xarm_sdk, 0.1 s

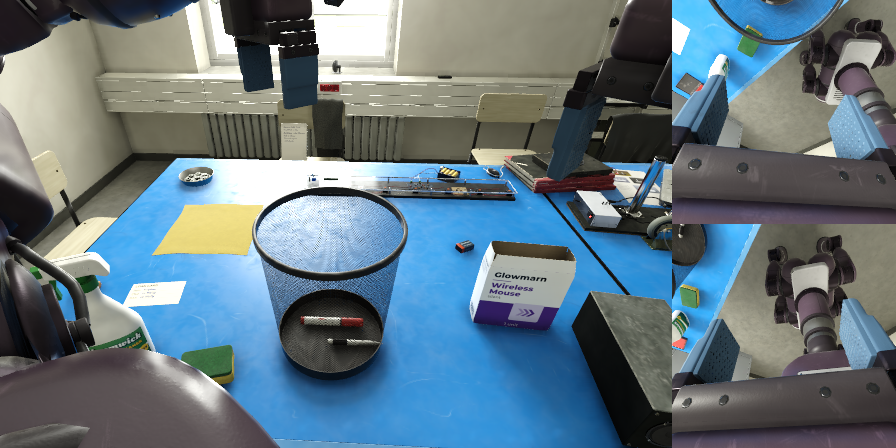R 451 84 528, 0 0 -100, 0 -100 0, 94. L 408 444 527, 0 -4 -100, -12 -99 4, 94. Camera 160 65 639, 55 61 -57, 74 -67 0
right.set_servo_cartesian([451.1, 84.2, 527.8, 179.9, -0.1, 0.1])
right.set_gripper_position(850)
left.set_servo_cartesian([408.4, 444.2, 527.0, 177.8, 0.0, -6.7])
left.set_gripper_position(850)

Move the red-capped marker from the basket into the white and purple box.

right.set_servo_cartesian([451.1, 84.4, 527.7, 179.9, -0.1, 0.1])
left.set_servo_cartesian([417.6, 442.6, 518.0, 177.5, -0.5, -8.7])
